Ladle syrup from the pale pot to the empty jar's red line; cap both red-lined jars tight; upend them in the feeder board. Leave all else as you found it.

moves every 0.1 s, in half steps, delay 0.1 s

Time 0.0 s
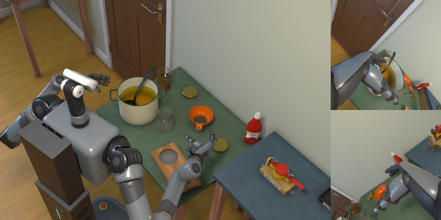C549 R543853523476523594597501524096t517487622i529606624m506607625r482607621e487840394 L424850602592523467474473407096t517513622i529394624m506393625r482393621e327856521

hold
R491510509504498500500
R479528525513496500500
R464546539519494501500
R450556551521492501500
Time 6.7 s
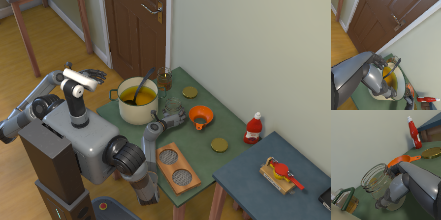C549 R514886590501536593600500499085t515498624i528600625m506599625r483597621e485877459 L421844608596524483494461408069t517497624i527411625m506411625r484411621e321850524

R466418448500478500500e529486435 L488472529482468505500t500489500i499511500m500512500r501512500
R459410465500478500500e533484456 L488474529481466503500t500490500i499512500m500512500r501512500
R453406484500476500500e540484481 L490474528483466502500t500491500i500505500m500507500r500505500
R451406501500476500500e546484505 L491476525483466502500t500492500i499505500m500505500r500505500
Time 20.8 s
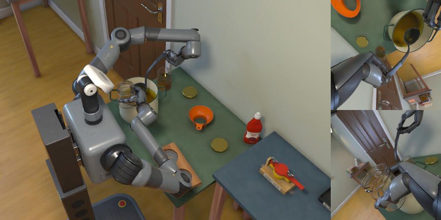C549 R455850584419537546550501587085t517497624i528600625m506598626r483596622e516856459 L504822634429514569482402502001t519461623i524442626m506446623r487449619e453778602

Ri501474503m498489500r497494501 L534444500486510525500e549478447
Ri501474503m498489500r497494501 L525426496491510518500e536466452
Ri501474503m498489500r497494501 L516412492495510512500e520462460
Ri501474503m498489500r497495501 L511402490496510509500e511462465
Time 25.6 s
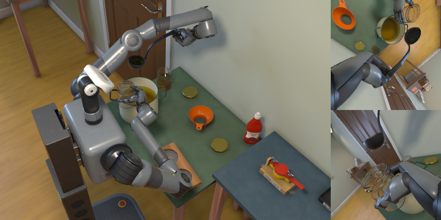C549 R456850584419537546550501587085t517497624i528600625m506598626r483596622e516856459 L515787632438510578503401515001t517461623i524442626m506445624r487449620e466763581

R506498520i502474503m498489500r496495501 L495498498500500500500i497532483
R510498540502500499500i502474503m498489500r495495500 L491498500502500495500
R513500559i502474503m498489500r495495500 L488498502503500492500
R516500569i502474503m498489500r495495500 L486498503502500490500
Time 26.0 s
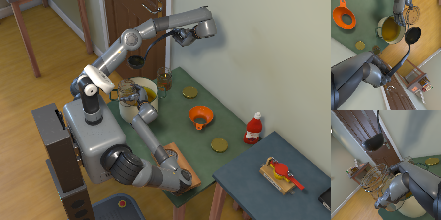C549 R457849588419536546549500587085t517497624i528600625m506598626r483596622e517855463 L514787631438510578501401514001t517461623i524442626m506445624r487449621e465762582

R517498572i502474503m498489500r496494501 L483498502502498490500
R518498569i502474503m498489500r496494501 L482498500503498489500
R516498561502500499500i502474503m498489500r496494501 L480490497503500485500
R514496549i502474503m498489500r496494501 L475482495503500480500
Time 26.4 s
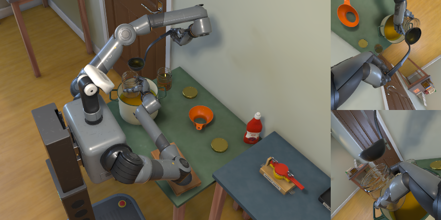C549 R460850603419536546549500587085t517497624i528600625m506598626r483596622e516849475 L511787632439514578492401511001t517461623i524442626m506445624r487449621e458758585

R507496526i502474503m498489500r495494501 L466468495505500475500
R502498508i502474503m498489500r495495501 L458460493505500470500
Ri502474503m498489500r495495501 L453456488505500466500
Ri502474503m498489500r495495501 L453456488505500466500t500462478i497532482
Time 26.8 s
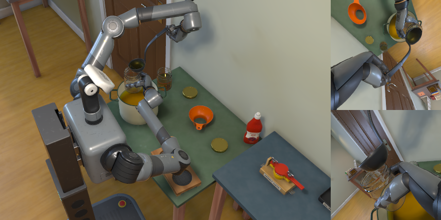C549 R462849610419536546549500587085t517497624i528600625m506598626r483596622e516846481 L504782631442522579473404507001t517461623i524442626m506445624r487448621e444751590

Ri502474503m498489500r495495500 L452460489505498466500
Ri502474503m498489500r495495500 L450464490507498465500
Ri502474503m498489500r495495500 L447466489507500465500
R499498498i502474503m498489500r495494501 L446468488507500465500
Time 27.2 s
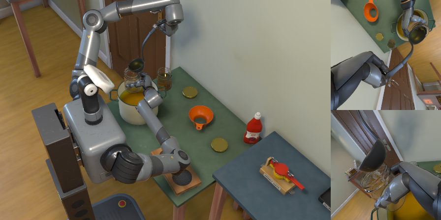C549 R462849610419536546549499587085t517497624i528600625m506598626r483596622e515846481 L494774629449533580448414502001t516461623i524443625m506445624r487446621e425748594

Ri502474503m498489500r495494501 L442470488507498465500t502462479i497531483r500506498
Ri502474503m498489500r495494501 L440474489507498465500
Ri502474503m498489500r495494501 L439478487507500465500
Ri502474503m498489500r495494501 L438480485507500465500
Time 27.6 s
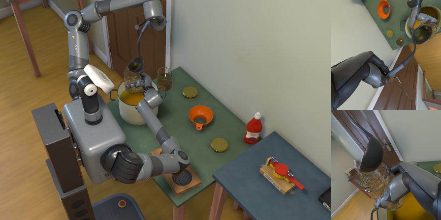C549 R462849610419536546549499587085t517497624i528600625m506598626r483596622e515846481 L482768627459541582427432498001t515461623i524444625m506444625r487445622e405753598

Ri502474503m498489500r495494501 L434484487507498465500
Ri502474503m498489500r495495501 L432488486507498465500t504462479i497529484r501508496
Ri502474503m498489500r495495501 L431492484507500465500
Ri502474503m498489500r495495501 L429496485507498465500e436588502
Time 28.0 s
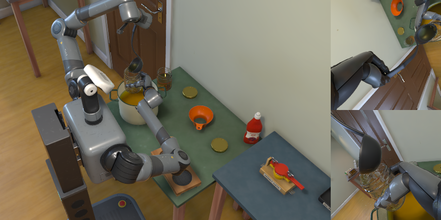C549 R462849610419536546549499587085t517497624i528600625m506598626r483596622e515846481 L468766624471546584411454494001t515462623i524445625m506444625r487444622e388768602

Ri502474503m498489500r495495500e503496501 L427500486507498465500e433588488
Ri502474503m498489500r495495500 L427504486506498468500e430586478
Ri502474503m498489500r495495500 L436504486505498470500
Ri502474503m498489500r495494501 L449506488503498476500
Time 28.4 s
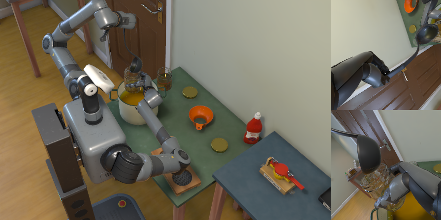C549 R462849610419537546549499587085t517497624i528600625m506598626r483596622e516846481 L453766622483547586403479492001t515462623i524445625m506444625r487444622e374787600

Ri502474503m498489500r495494501 L473502492502500487500
Ri502474503m498489500r495494501 L494500497501500497500
Ri502474503m498489500r495494501
Ri502474503m498489500r495494501 Lt506462479
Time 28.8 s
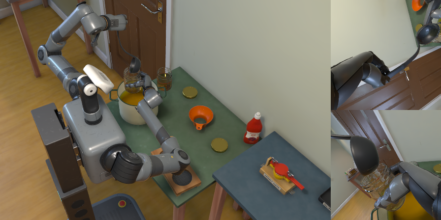C549 R462849610419537546549499587085t517497624i528600625m506598626r483596622e516846481 L446767620487547587401491491001t515462623i524445625m506444625r487443622e368796597

Ri502474503m498489500r495494501 L499500498499500498500
Ri502474503m498489500r495495501
Ri502474503m498489500r495495501
Ri502474503m498489500r495495501 L501498497502500499500
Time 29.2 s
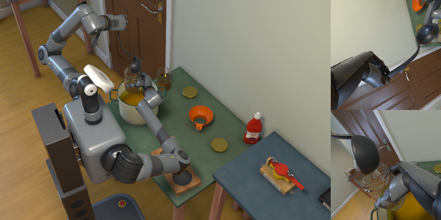C549 R462849610419536546549499587085t517497624i528600625m506598626r483596622e516846481 L446767620488547587401491491001t515462623i524445625m506444625r487443622e368797597

Ri502474503m498489500r495495500
Ri502474503m498489500r495495500 L499498498
Ri502474503m498489500r495495500
Ri502474503m498489500r495494501
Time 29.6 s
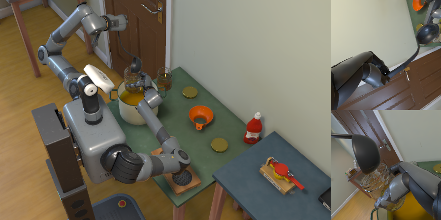C549 R462849610419536546549499587085t517497624i528600625m506598626r483596622e516846481 L446767620488547588401491491001t515462623i524445625m506444625r487443622e368797597

R499498498i502474503m498489500r495494501
Ri502474503m498489500r495494501 L497498499
Ri503474503m498489500r495494501
Ri503474503m498489500r495494501 L499498498
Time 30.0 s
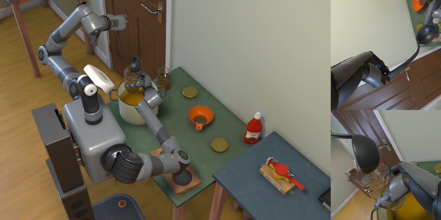C549 R462849610419536546549499587085t517497624i528600625m506598626r483596622e516846481 L446767620488547588401491491001t515462623i524445625m506444625r487443622e368797596

Ri503474503m498489500r495495501 Lt507462479r501510495
Ri503474503m498489500r495495501
Ri503474503m498489500r495495501
Ri503474503m498489500r495495501
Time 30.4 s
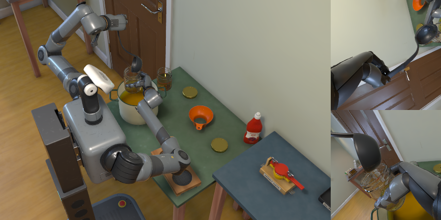C549 R462849610419536546549499587085t517497624i528600625m506598626r483596622e516846481 L446767620488547588401492491001t516462623i524445625m506444625r487444622e368797596

Ri503474503m498489500r495495500
Ri503474503m498489500r495495500
Ri503474503m498489500r495495500
Ri503474503m498489500r495494501
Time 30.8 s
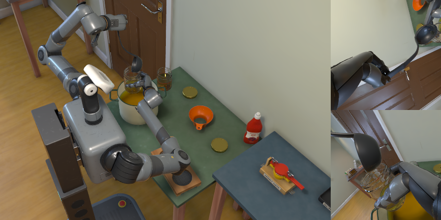C549 R462849610419536546549499587085t517497624i528600625m506598626r483596622e516846481 L446767620488547588401492491001t516462623i524445625m506444625r487444621e368797596

R499498498501500502500i503474503m498489500r495494501 L519496501498500505500
Ri503474503m498489500r495494501 L543494505498500517500
R500498496499500503500i503474503m498489500r495494501 L570492509497500529500
R502498490i503474503m498489500r495495501 L589490510495500534500
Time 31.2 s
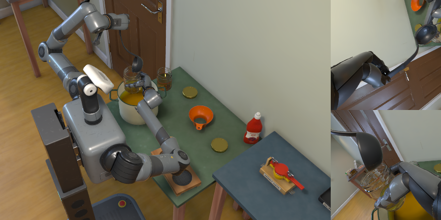C549 R461849610419536546549499587085t517497624i528600625m506598626r483596622e515846481 L450766621485547587401486491001t516462623i524445625m506444625r487444621e371791598

R496498475i503474503m498489500r495495501 L596490511494502537500
R492498459501500502500i503474503m498489500r495495501 L595492509497502538500
R487498444i503474503m498489500r495495501 L586504505500500538500
R484498434i503474503m498489500r495495500 L577520500502498538500e589436498
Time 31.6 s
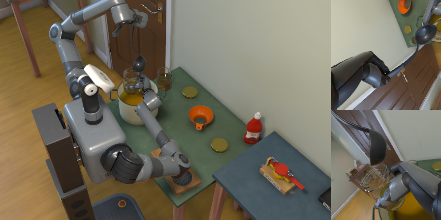C549 R461849605418535546549500587085t517497624i528600625m506598626r483596622e516849477 L469764624473544585409459492001t516462623i524445625m506444625r487444621e389770603

R482498431i503474503m497489500r495495500 L563546494501496533500
R483498432i503474503m497489500r495495500e504520446 L547568491503494528500
R484498439i503474503m497489500r495494501e505514453 L532588492503496523500
R485500449i503474503m497489500r495494501e504510460 L521600496504498516500
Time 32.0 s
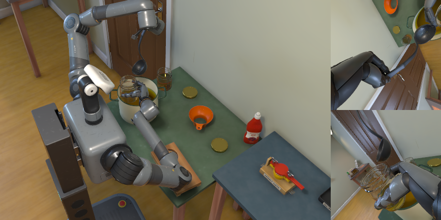C549 R457849591419535547550500587085t517497624i528600625m506598626r483596622e516855465 L483773623460535584423438489001t516462623i524445625m506444625r487445621e406760603

R489500470i503474503m497489500r495494501 L514608497503500510500t507462479r500508496
R494498488i503474503m497489500r495494501 L513612495502500508500
R499498498i503474503m497489500r495494501 L513612495500500509500e531510507
R502500499i503474503m497489500r495495501 L517612493500500509500e537508506
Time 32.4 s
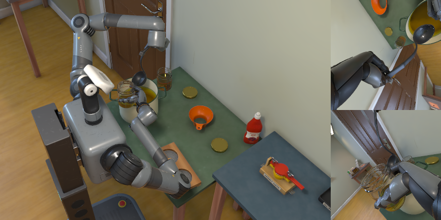C549 R455849584418535546549500587085t517497624i528600625m506598626r483596622e516857459 L487795622455528585430430486001t516462623i524445625m506445624r487445621e412762605

Ri503474503m497489500r495495501 L517610493501500506500e544512506
Ri503474503m497489500r495495501 L517608493501500506500e549516508
Ri503474503m497489500r495495500 L518602500501502506500e551520507
Ri503474503m497489500r495495500 L521596505500504504500e549522504
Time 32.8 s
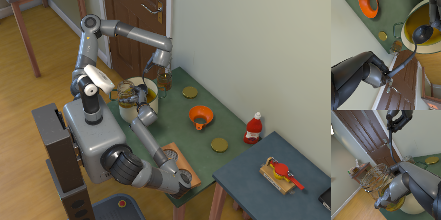C549 R455849584418535546549500587085t517497624i528600625m506598626r483596622e516856459 L491819622452524585434426484001t516462623i524445625m506445624r487445621e422764606

R500498500i503474503m497489500r495495500 L525586509498504505500
Ri503474503m497489500r495494501 L528578510497502506500
Ri503474503m497489500r495494501 L532566513493502513500
Ri503474503m497489500r495494501 L538550516490502519500
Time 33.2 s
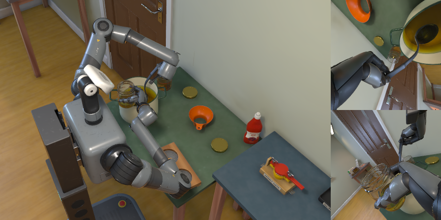C549 R455849584418535546549500587085t517497624i528600625m506598626r483596622e516857459 L497838624452522585438423485001t516462623i524445625m506444624r487444621e433770607

Ri503474503m497489500r495494501 L537526515487500527500
Ri503474503m497489500r495494501 L532506513486498530500t507461479i498528485r500506497
Ri503474503m497489500r495495501 L523486510485496528500
Ri503474503m497489500r495495501 L516468505487496527500
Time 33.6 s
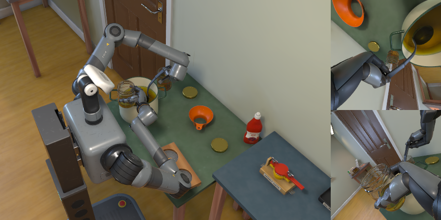C549 R455849584418535546549500587085t517497624i528600625m506598626r483596622e516857459 L504845627448521583453412493001t517462623i524445625m506445624r487446620e445775605

Ri503474503m497489500r495495501 L513456502490498523500
Ri503474503m497489500r495495501 L509450504492498520500
Ri503474503m497489500r495495500 L506452503493496517500
Ri503474503m497489500r495495500 L504460500496496513500i497530483r500502499
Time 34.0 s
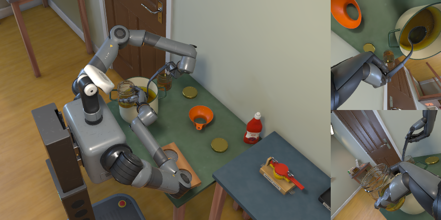C549 R455849584418535546549500587085t517497624i528600625m506598626r483596622e516857459 L507837628443518580469405500001t518462624i524444625m506446624r487448619e450775602

Ri503474503m497489500r495495500 L507464501497498511500
Ri503474503m497489500r495494501 L509462504495500512500t504462479r500499501
Ri503474503m497489500r495494501 L518448509493500517500
Ri503474503m497489500r495494501 L529432512491498525500t503462479r500501500
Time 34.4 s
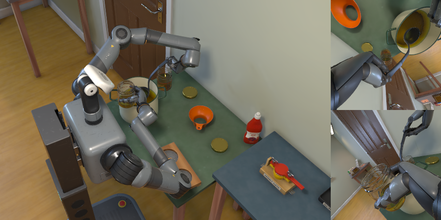C549 R455849584418535546549500587085t517497624i528600625m506598626r483596622e516857459 L508828629440517579477403504001t519462624i524443626m506446624r487449618e452774600

Ri503474503m497489500r495494501 L528416510491498525500
Ri503474503m497489500r495495501 L522404507493500522500e535476459
Ri503474503m497489500r495495501 L513394504497500515500e524462456
Ri503474503m497489500r495495501 L508388503498500510500e518462457
